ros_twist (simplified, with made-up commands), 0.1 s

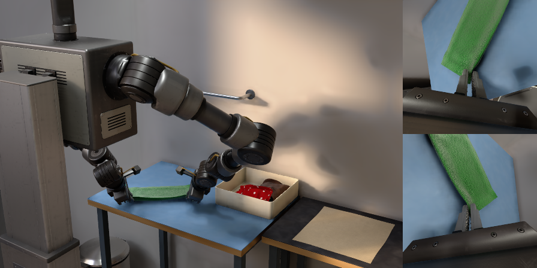R 480 -107 826, 35 63 -69, 74 26 62, 6. L 344 69 826, 66 15 -73, -49 -66 -57, 10. Base. Camera -898 -1089 1640, 79 53 -32, 56 -83 -1

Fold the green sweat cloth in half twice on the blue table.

right_twist: {linear: {x: -0.001, y: -0.002, z: 0.006}, angular: {x: 0.00, y: 0.00, z: 0.00}}
right_gripper: {position: 0.041}
left_twist: {linear: {x: 0.000, y: 0.000, z: 0.000}, angular: {x: 0.00, y: 0.00, z: 0.00}}
left_gripper: {position: 0.044}
cmd_vel: {linear: {x: 0.000, y: 0.000}, angular: {z: 0.00}}
